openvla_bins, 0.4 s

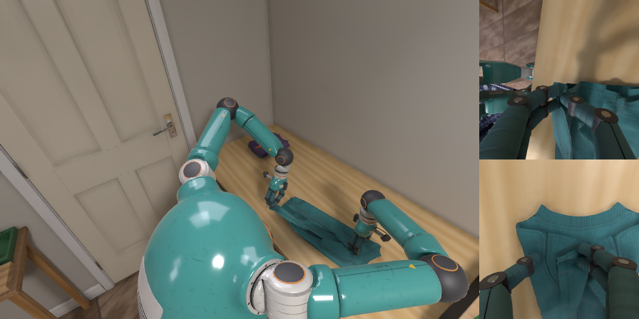R 458 322 949, 11 80 59, -80 43 -43, 50, tips 0 -34 145, 12 33 147, -12 33 146. L 149 195 1096, -11 87 47, 76 -23 61, 0, tips 0 9 144, 12 -4 145, -12 -4 146. Base. Camera 1654, -12 -80 -59

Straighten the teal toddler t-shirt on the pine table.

128 128 128 128 128 128 104 128 128 128 128 128 127 128 128 128 129 134 133 124 126 133 0 128 128 128 128 128 128 128 128 128 128 128 128
